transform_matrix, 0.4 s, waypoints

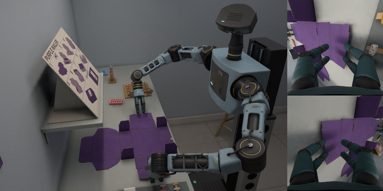R 479 -238 803, -1 63 -78, 0 78 63, 36, tips 19 -30 132, 19 23 131, -19 23 131, -19 -27 132. L 480 246 803, 0 -63 -78, 0 78 -63, 35, tips 19 29 132, 19 -23 131, -19 -23 131, -19 29 132. Base. Camera 603 1024 1620, -10 -87 -49, -99 13 -4
right matrix: -1.000 -0.001 -0.012 0.479 -0.008 0.778 0.628 -0.238 0.009 0.628 -0.778 0.803; gripper: 0.036; thumb: 0.019 -0.030 0.132; index: 0.019 0.023 0.131; middle: -0.019 0.023 0.131; ring: -0.019 -0.027 0.132
left matrix: -1.000 0.000 -0.002 0.480 0.001 0.778 -0.628 0.246 0.001 -0.628 -0.778 0.803; gripper: 0.035; thumb: 0.019 0.029 0.132; index: 0.019 -0.023 0.131; middle: -0.019 -0.023 0.131; ring: -0.019 0.029 0.132
base: 0.000 0.000 0.000

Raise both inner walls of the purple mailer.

right matrix: -1.000 -0.005 -0.006 0.479 -0.007 0.669 0.743 -0.210 0.000 0.743 -0.669 0.837; gripper: 0.021; thumb: 0.018 -0.014 0.129; ring: -0.019 -0.023 0.131
left matrix: -1.000 0.002 0.001 0.479 0.001 0.673 -0.740 0.217 -0.002 -0.740 -0.673 0.837; gripper: 0.024; thumb: 0.019 0.016 0.130; ring: -0.019 0.016 0.130
